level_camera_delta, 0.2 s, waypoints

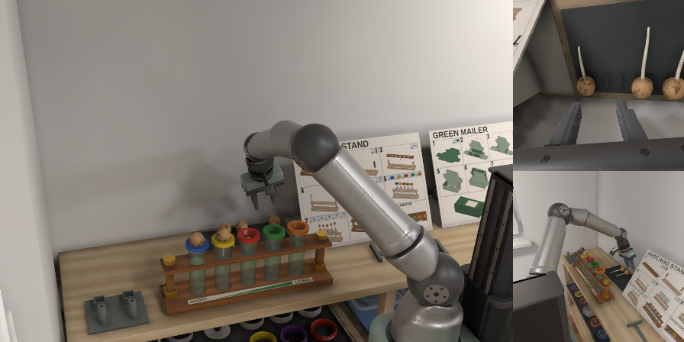R 51 870 1529, 11 93 34, -93 22 -30, 43. Base. Camera 985, 1 45 89, 100 -3 0

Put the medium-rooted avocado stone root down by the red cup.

R511521530484502492500 B500500500
